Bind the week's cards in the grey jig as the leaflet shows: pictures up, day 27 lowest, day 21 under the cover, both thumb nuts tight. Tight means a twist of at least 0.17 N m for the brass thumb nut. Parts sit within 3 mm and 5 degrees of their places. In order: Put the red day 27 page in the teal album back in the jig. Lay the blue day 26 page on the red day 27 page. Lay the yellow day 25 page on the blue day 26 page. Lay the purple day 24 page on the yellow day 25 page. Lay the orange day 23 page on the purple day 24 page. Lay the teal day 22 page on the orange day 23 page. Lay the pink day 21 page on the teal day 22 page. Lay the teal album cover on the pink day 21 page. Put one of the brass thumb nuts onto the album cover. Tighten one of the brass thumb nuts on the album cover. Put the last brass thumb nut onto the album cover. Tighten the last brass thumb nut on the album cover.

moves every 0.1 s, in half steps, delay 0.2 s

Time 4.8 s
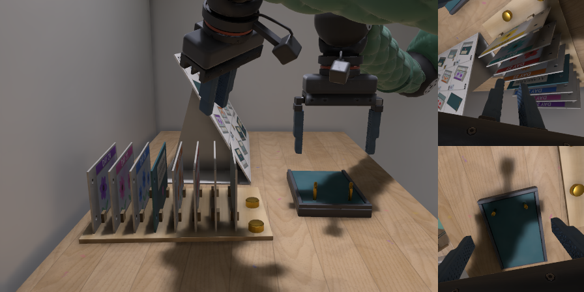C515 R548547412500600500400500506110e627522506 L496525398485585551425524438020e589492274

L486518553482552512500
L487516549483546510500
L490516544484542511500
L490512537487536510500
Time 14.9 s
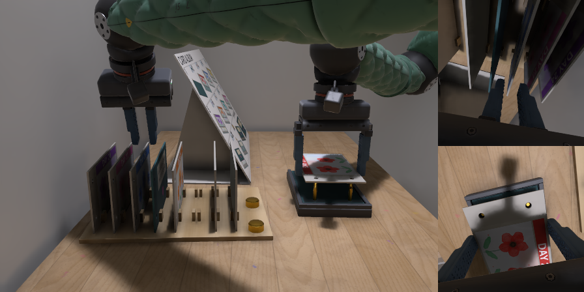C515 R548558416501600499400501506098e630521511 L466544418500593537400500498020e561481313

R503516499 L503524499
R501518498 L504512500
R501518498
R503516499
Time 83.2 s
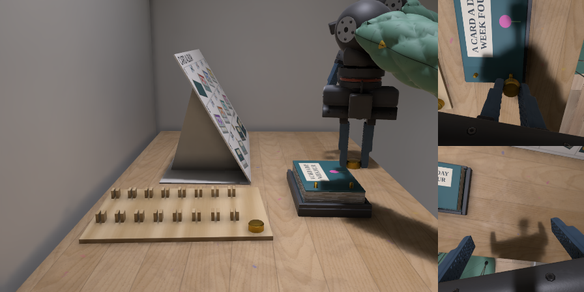C515 R570534475466594505472485595109e701538481 L555552407500600499597500474022e623528306

L503518499e497498497
L500514500
L501510498
L501506498
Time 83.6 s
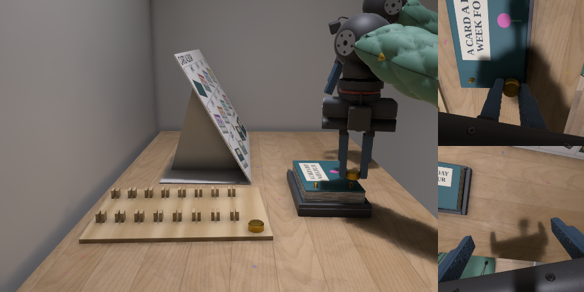C515 R570534475466594505472485595109e701537481 L555556407500600499597500474022e623528305

L503506499
L502504501
L501504498
L501504498500508500500
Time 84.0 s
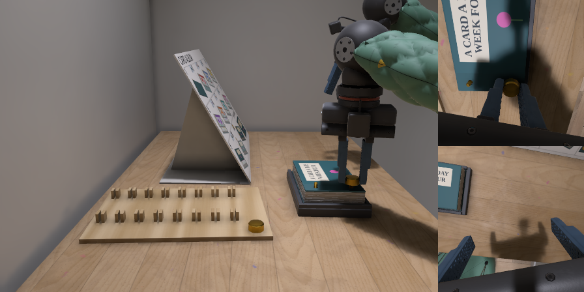C515 R570534475466594505472485595109e701538481 L555559407500600499597500474022e624529305

L503502499501546498500
L503500499501586498500e434458456
L501500498500606500500
L501500498500612500500
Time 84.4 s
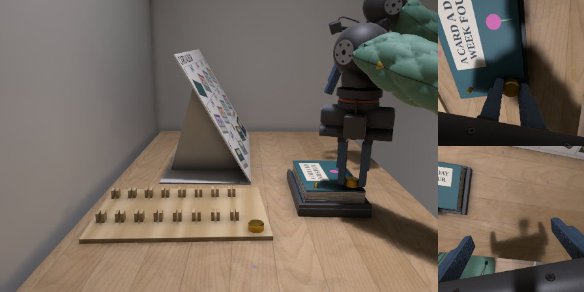C515 R570534475466594505472485595109e701538481 L555559407500600500588500453022e622527303

L503500499500610500500e423444460
L503500499500610500500
L503500499500612500500
L503500497500612500500
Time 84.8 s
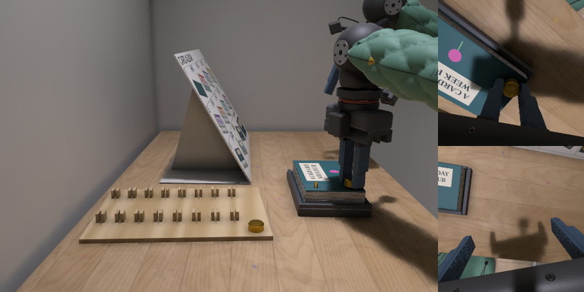C515 R570534475466594505472485595109e701538481 L555559407500600500525500403022e606516292

L503500497500610500500e434440482
L503500497498610499500
L503500497498610499500
L503500497500612500500
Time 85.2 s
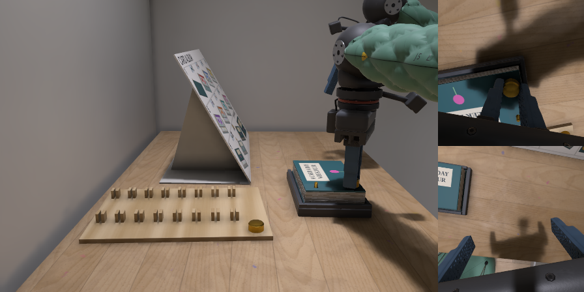C515 R570534475466594505472485595109e701538481 L555559407500600500445500416022e592503287

L502500496500610500500
L502500496499608502500e447440501
L502500496499612502500
L502500496500610500500
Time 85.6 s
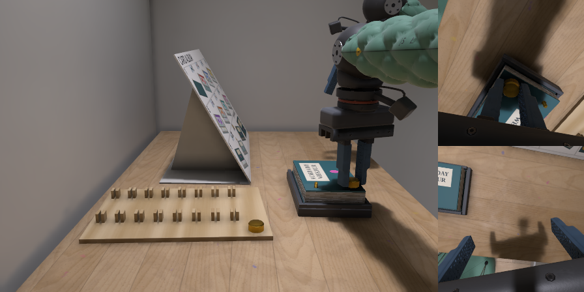C515 R570534475466594505472485595109e701538481 L555559407500600500401500484022e580492285

L501500498500610500500
L501500498500612500500
L501500498499612502500
L501500498499612502500e456444516
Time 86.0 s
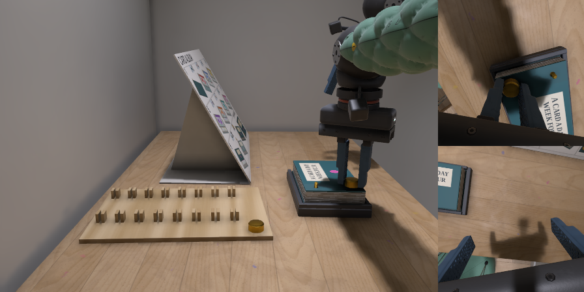C515 R570534475466594505472485595109e701537481 L555559407500600500421500562022e570479285

L501500498500610500500
L501500498500610500500
L501500498500612500500
L501500498500610500500
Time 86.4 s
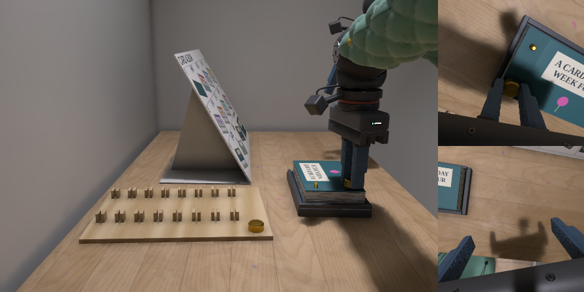C515 R570534475466594505472485595109e701538481 L555559407500600500493500600022e561468287

L501500498499612502500e462442527
L501500498500602500500
L501500498500566500500
hold
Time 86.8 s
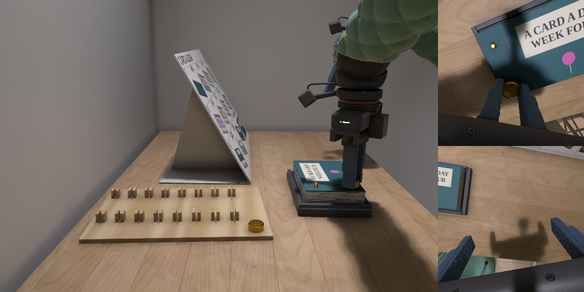C515 R570534475466594505472485595109e701538481 L555560407500600500569500573022e554456291

hold
hold
L503500499500500500510
hold
hold
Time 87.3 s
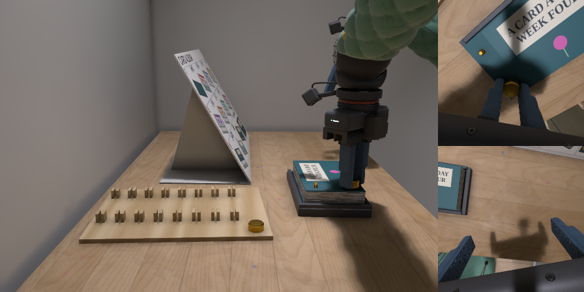C515 R570534475466594505472485595109e701538481 L555560407500600500581500559022e551451293

hold
L502498501499476502500
L502498501499432502500
L503498499500402500500
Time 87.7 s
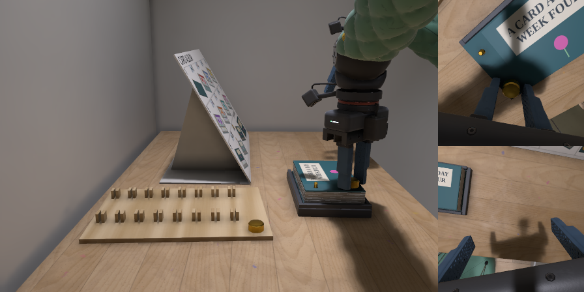C515 R570534475466594505472485595109e701538481 L555560407500600500581500559032e551452293

L502496496502392501500
L501498498501392503500
L503498499499390502500
L502498501500388500500e534552491
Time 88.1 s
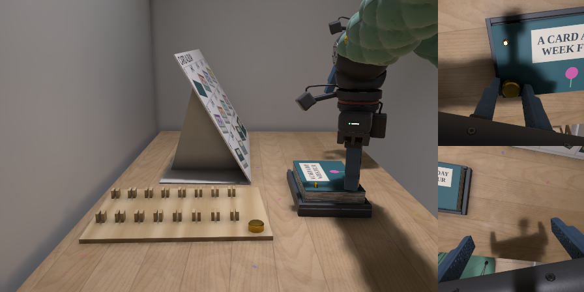C515 R570534475466594505472485595109e701538481 L555560407500600500529500596032e557461289

L502498501500392500500
L502498501499392502500
L502498501499392502500
L502498501500390500500
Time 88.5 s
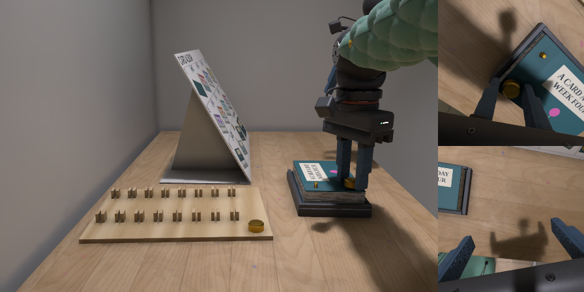C515 R570534475466594505472485595109e702537481 L555560407500600500449500586032e565472286

L503498499500392500500
L503498499499392502500e539550500
L503498499499388502500
L500498500499388502500
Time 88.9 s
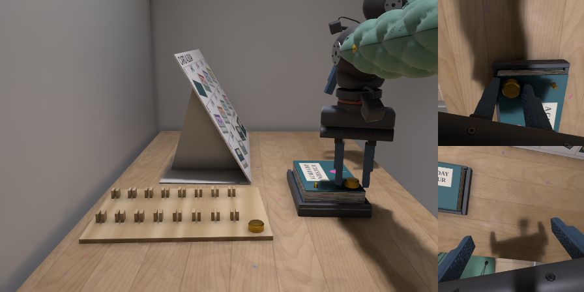C515 R570534475466594505472485595109e702537481 L555559407500600500402500521032e574485284

L502500501500392500500
L502498501500394500500e547550512
L502498501499392502500
L502498501499392502500
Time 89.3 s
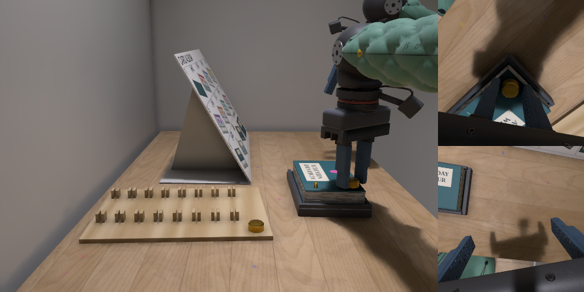C515 R570534475466594505472485595109e701538481 L555560407501600500419500441032e585497285

L503498499499390502500
L503498499499390502500e557554525
L502498501499392502500
L500498500499392502500
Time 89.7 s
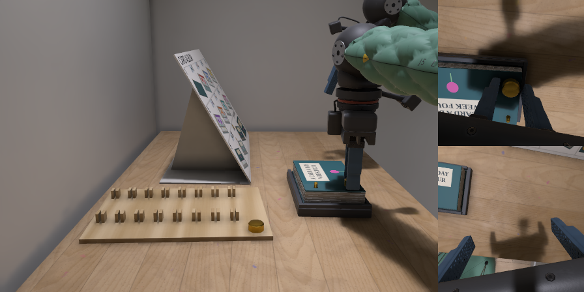C515 R570534475466594505472485595109e701537481 L555559407500600500489500401032e598509289

L502498501499392502500e568552540
L503498499499388502500
L502498501499388502500e573550553
L504498502499416502500
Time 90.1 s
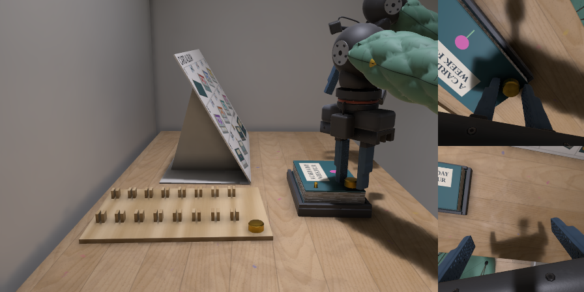C515 R570534475466594505472485595109e701538481 L555559407500600500565499424032e612520296

L502498501499458502500
hold
hold
L501496498500502500468
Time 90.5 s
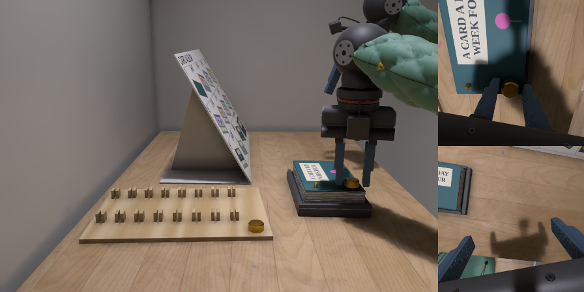C515 R570534475466594505472485595109e701537481 L556560407500600500597500474032e624528304

hold
hold
hold
L503498499500524500500
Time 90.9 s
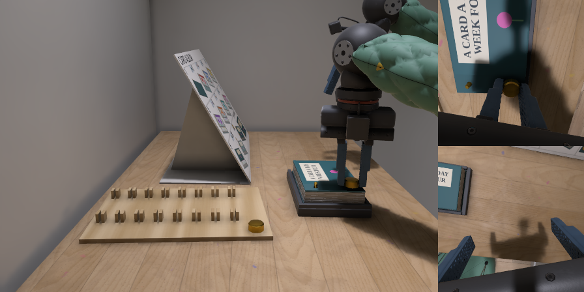C515 R570534475466594505472485595109e701537481 L555559407500600499597499474023e624528304

L502498501500568500500e446468464
L503498499502598501500
L501498498501610498500
L501498498501610498500e422442460
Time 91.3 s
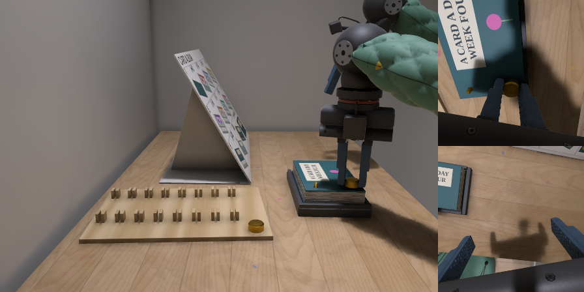C515 R570534475466594505472485595109e701537481 L555559407500600499588500452022e619525301

L503498499500610500500
L503498499500612500500
L503498499500610500500
L503498499500610500500e434440480
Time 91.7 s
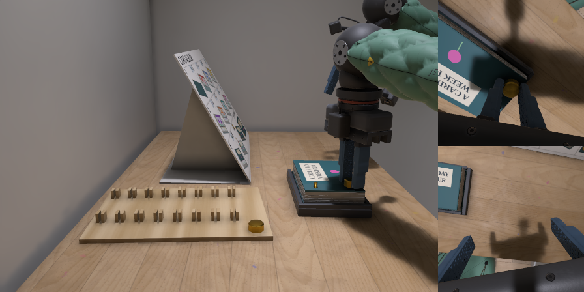C515 R570534475466594505472485595109e701537481 L555560407500600500524500403022e603513291

L503498499500610500500
L503498499500610500500
L503498499500610500500
L503498499500612500500e441440494
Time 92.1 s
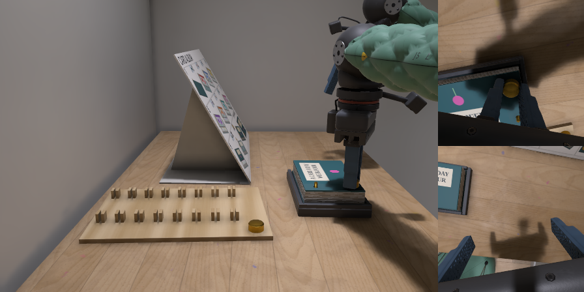C515 R570534475466594505472485595109e701537481 L555560407500600500445500417022e589501286

L503498499500610500500
L503498499498610499500
L501498498498612499500
L503498499500610500500
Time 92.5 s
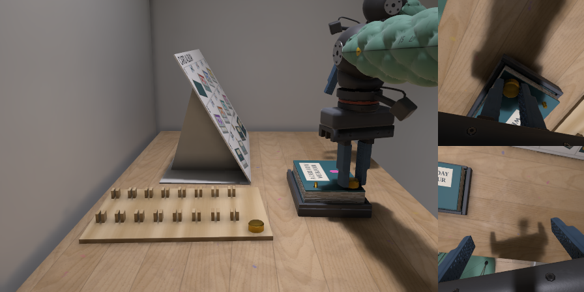C515 R570534475466594505472485595109e701537481 L555560407500600500401500483022e578489284

L503498499500612500500
L503498499500610500500e454442511
L503498499500610500500
L503498499500592500500
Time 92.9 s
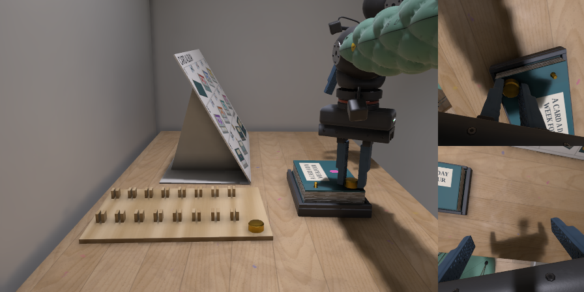C515 R570534475466594505472485595109e701537481 L555560407500600500422500562022e569478285

L503498499500564500500
L503498499500544500500
L503498499500538500500
L503498499500536500500
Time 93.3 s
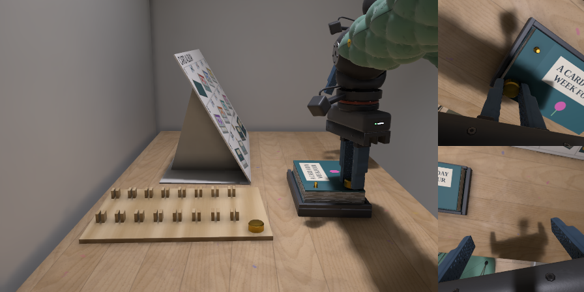C515 R570534475466594505472485595109e701538481 L555560407500600500477500597022e561468287

L503498499500536500500
L503498499500552500500
L503498499500582500500
L503500499500602500500e466448522
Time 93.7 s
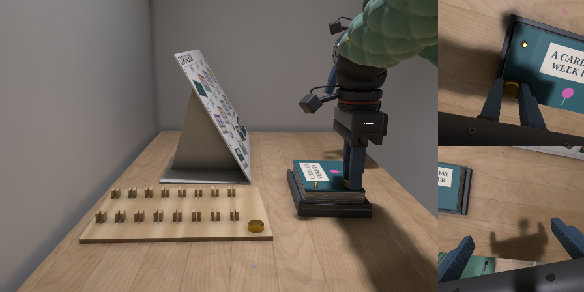C515 R570534475466594505472485595109e701538481 L555560407500600500506500600022e559464288

L503500499500608500500
L503500499500584500500
L503500499500540500500
hold
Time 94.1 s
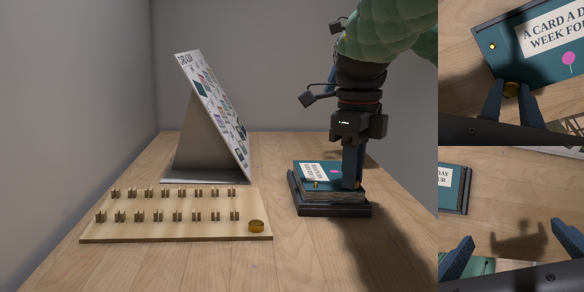C515 R570534475466594505472485595109e701538481 L555560407500600500569500572022e552454293

hold
L503498499500500500500
hold
hold
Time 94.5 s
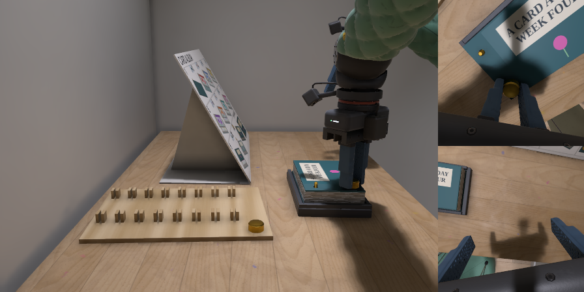C515 R570534475466594505472485595109e701538481 L555560407500600500581500558022e551451294

hold
L503498499500500500510
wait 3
L500496500500496500500
L500498500500460500500
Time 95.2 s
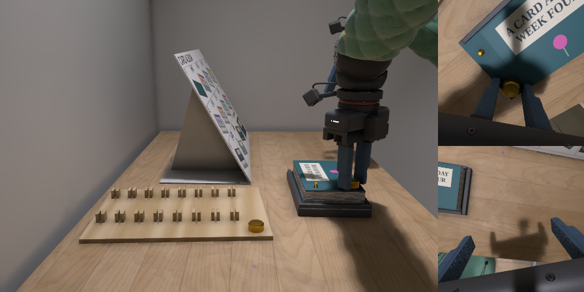C515 R570534475466594505472485595109e701538481 L555560407500600499581500558032e551451294

L503500499500418500500
L503500497500398500500
L502498496499392502500
L503498499499392502500
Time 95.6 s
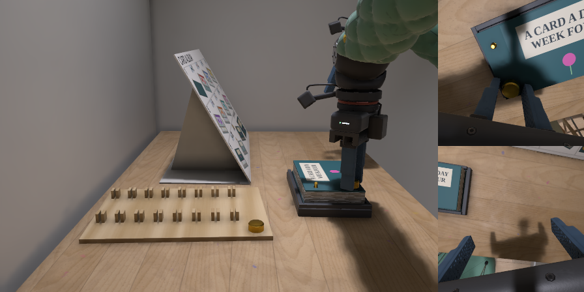C515 R570534475466594505472485595109e701538481 L555560407501600499551500586032e554456292

L502498501500390500500
L502498501499390502500
L502498501499392502500e532548492
L502498501499392502500
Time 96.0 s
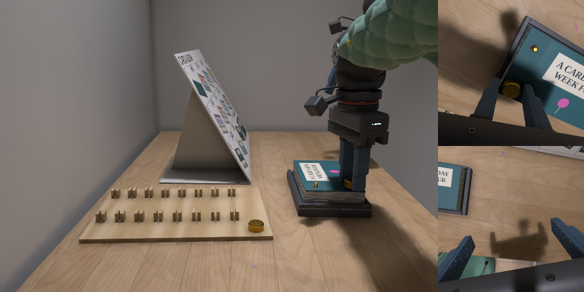C515 R570534475466594505472485595109e701538481 L555560407501600500471501596032e561468287

L503498499500390500500
L503498499500390500500
L503498499499390502500
L502498501499390502500
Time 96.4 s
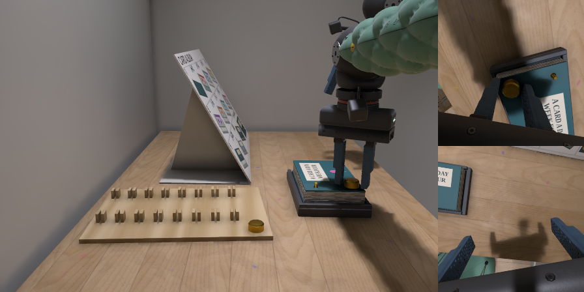C515 R570534475466594505472485595109e701538481 L555560407501600500410501544032e570479285

L502498501499392502500e542550503
L501500498499414502500
L500498500500444500500
L502498501500460500500
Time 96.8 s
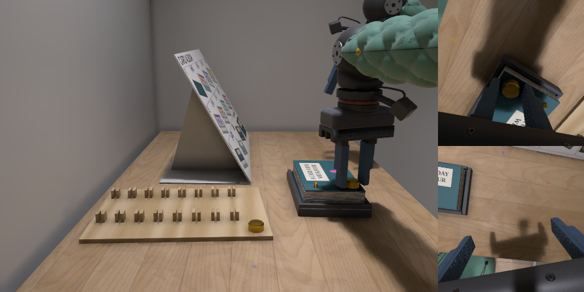C515 R570534475466594505472485595109e701538481 L555560407500600500406500466032e580491285

L502498501499464502500
L503498499499464502500
L502496501500464500500
L504498502500440500500
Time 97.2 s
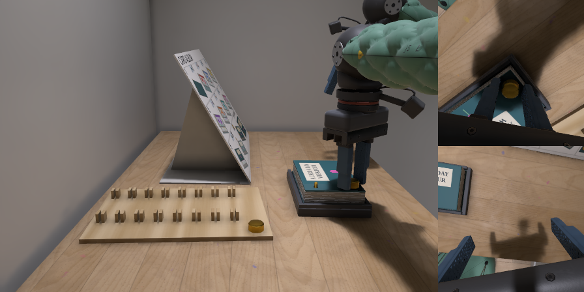C515 R570534475466594505472485595109e701538481 L555560407500600499421500438032e584496285

L502498501499410502500e540542513
L503498499499394502500
L501498498500392500500
L503500499500388500500
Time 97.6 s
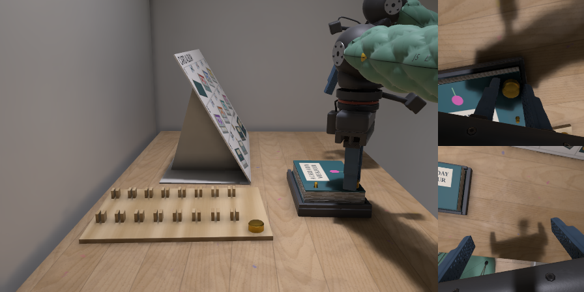C515 R570534475466594505472485595109e701538481 L555560407500600499464499407032e591503287

L502498501499392502500e559552530
L502498501499390502500
L500498500499392502500
L503498499499388502500e573554549
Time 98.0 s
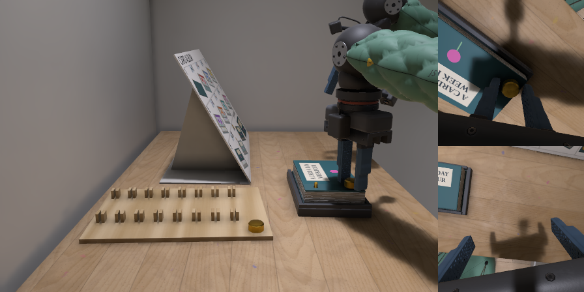C515 R570534475466594505472485595109e701538481 L555560407501600500544499410032e605515292

L503498499499394502500
L503498499499428502500
L503498499499472502500
hold
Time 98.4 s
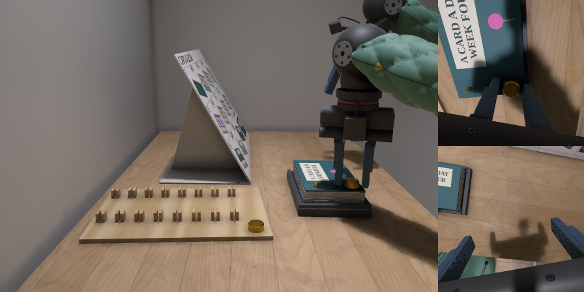C515 R570534475466594505472485595109e701538481 L556560407501600500595499468032e621527302

L500498500499502502468
hold
L501498498500500500500
hold
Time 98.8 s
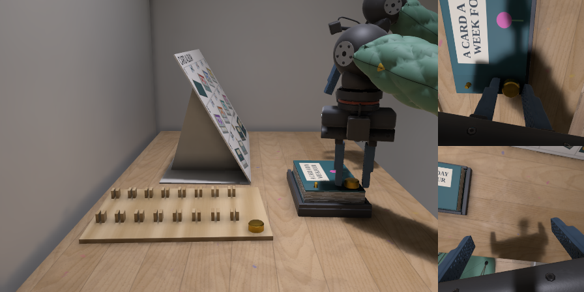C515 R570534475466594505472485595109e701538481 L555560407500600500597500474031e624528304

L503496499500504500500
L503496499500538500500e463480480
L503496499500580500500
L501498498500604500500
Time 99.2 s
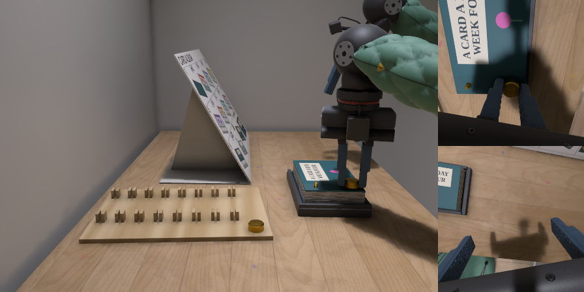C515 R570534475466594505472485595109e701538481 L555560407500600500595500470023e623528304

L501498498500612500500e420442454
L501498498500610500500
L501498498500610500500
L503498499500610500500e429440473
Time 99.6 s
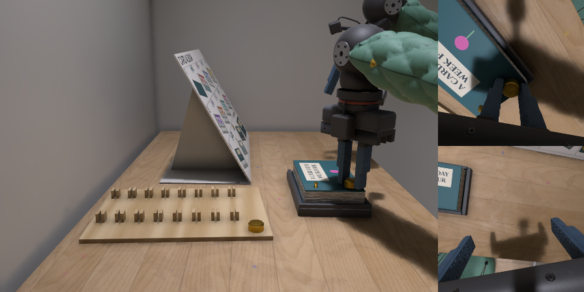C515 R570534475466594505472485595109e701538481 L555560407500600500548500412023e609519294

L503498499500612500500
L503498497498612499500
L503498497498612499500
L503498497500608500500
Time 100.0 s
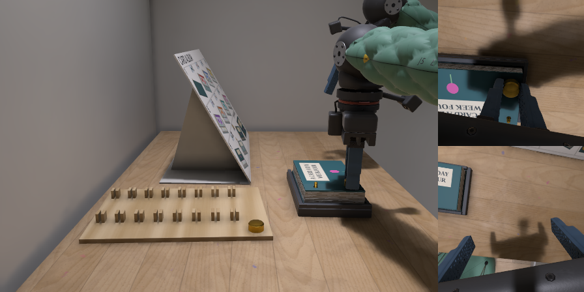C515 R570534475466594505472485595109e701538481 L555560407500600500467500406023e594506287

L503498499500610500500e441440494
L503498499498612499500
L503498499498612499500
L503498499500610500500
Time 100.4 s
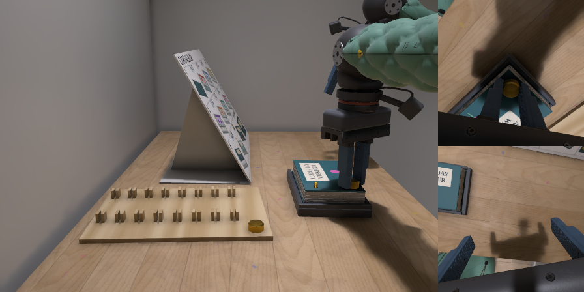C515 R570534475466594505472485595109e701538481 L555560407500600500408500460023e582494285

L503498499500608500500
L501498498500584500500
L501498498500556500500e473468506
L501498498500542500500
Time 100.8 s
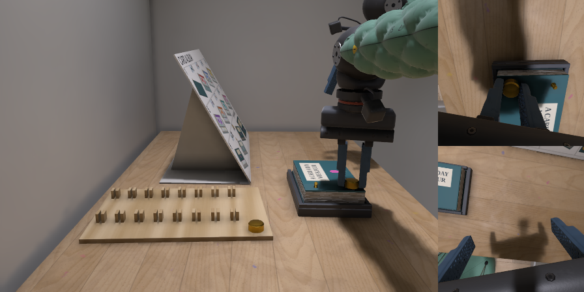C515 R570534475466594505472485595109e701538481 L555560407500600500407500538023e572483285

L501498498500536500500
L501498498500536500500
L503498499500538500500
L503498499500560500500
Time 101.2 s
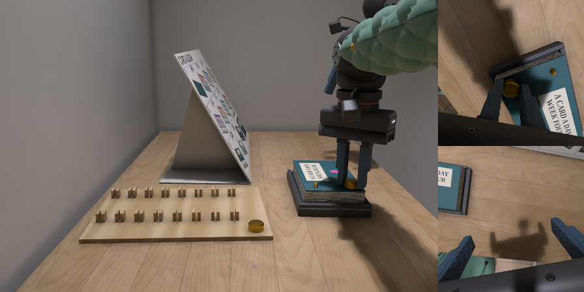C515 R570534475466594505472485595109e701538481 L555560407500600500425500566022e568477285

L503498499500590500500
L503498499500604500500
L503498499500610500500e459442519
L503498499500610500500
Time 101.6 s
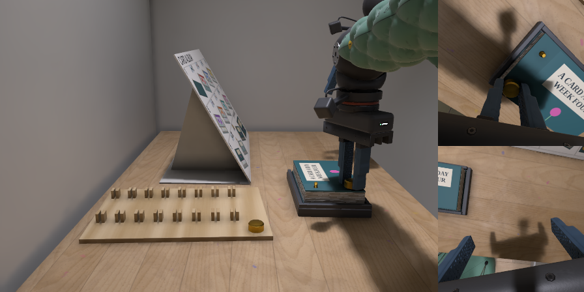C515 R570534475466594505472485595109e701538481 L555560407500600500469500595022e563471286

L503498499500610500500
L501498498500610500500
L503498499500608500500
L503498499500572500500
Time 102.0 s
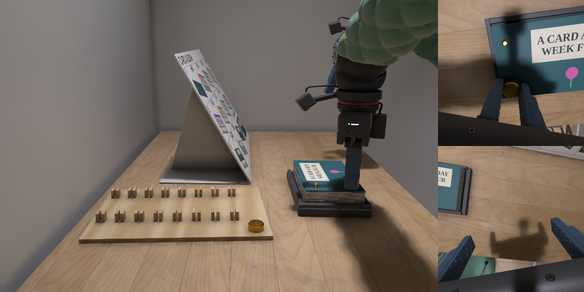C515 R570534475466594505472485595109e701538481 L555560407500600499549500587022e555458290

L503498499502530501500
hold
hold
L503498499500498500510
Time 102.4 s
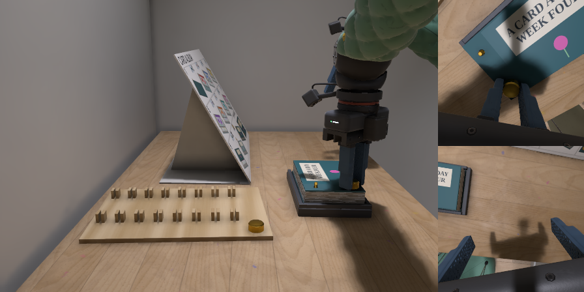C515 R570534475466594505472485595109e701538481 L555560407500600500581500558022e551451293

hold
hold
hold
L500498500500484500500
L500498500500442500500
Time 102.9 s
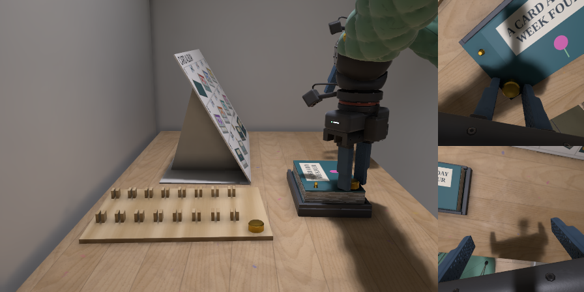C515 R570534475466594505472485595109e701538481 L555560407500600500581500559032e551451293

L503498499500404500500e524544484
L503498499499392502500
L503498499499390502500
L503498499500390500500
